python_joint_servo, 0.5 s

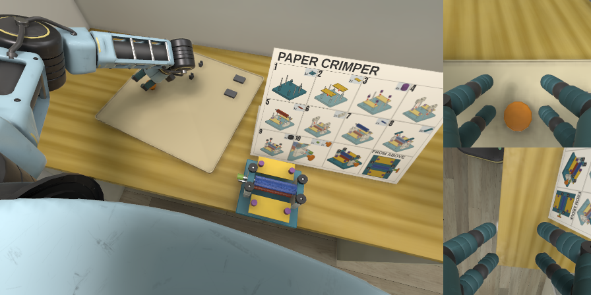R joints 101 91 -75 130 107 -110 28, 323 -342 305, 0 0 -100, 97 24 0, 40, tips 19 -28 131, 19 28 131, -19 28 131, -19 -28 132. L joints 80 44 -111 79 -135 91 40, 537 438 68, 11 76 -64, 99 -14 0, 46, tips 19 31 131, 19 -32 131, -19 -31 131, -19 32 131. Torso joints 758. Base. Head 19 63. Camera 113 20 598, 43 15 -89, 33 -94 0
right.servo_j([1.764, 1.589, -1.316, 2.272, 1.865, -1.912, 0.489])
right.gripper.move(0.040)
right.move_thumb(0.019, -0.028, 0.131)
right.move_index(0.019, 0.028, 0.131)
right.move_middle(-0.019, 0.028, 0.131)
right.move_ring(-0.019, -0.028, 0.132)
left.servo_j([1.389, 0.769, -1.930, 1.374, -2.351, 1.580, 0.690])
left.gripper.move(0.046)
left.move_thumb(0.019, 0.031, 0.131)
left.move_index(0.019, -0.032, 0.131)
left.move_middle(-0.019, -0.031, 0.131)
left.move_ring(-0.019, 0.032, 0.131)
torso.move(0.758)
base.move(0.000, 0.000, 0.000)
head.move(0.336, 1.101)

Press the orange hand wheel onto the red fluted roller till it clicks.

right.servo_j([1.763, 1.588, -1.316, 2.271, 1.864, -1.912, 0.488])
left.servo_j([1.354, 0.736, -1.933, 1.311, -2.355, 1.548, 0.700])
left.gripper.move(0.047)
left.move_thumb(0.019, 0.032, 0.131)
left.move_ring(-0.019, 0.031, 0.131)
